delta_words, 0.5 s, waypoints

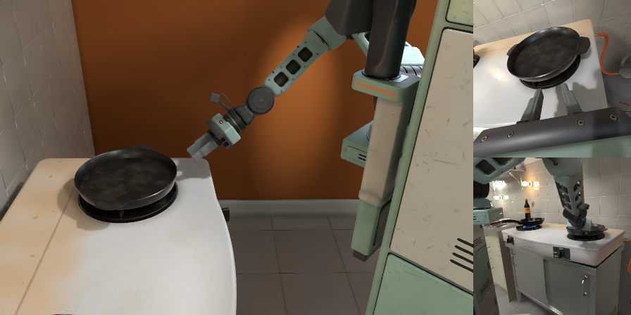R -100 624 1078, -77 54 -34, -35 10 93, 36. Camera 1517, 1 51 86, 100 -2 0

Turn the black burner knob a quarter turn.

R right 119 down 66 near 48 tipnear 3 cw 5 tipleft 22
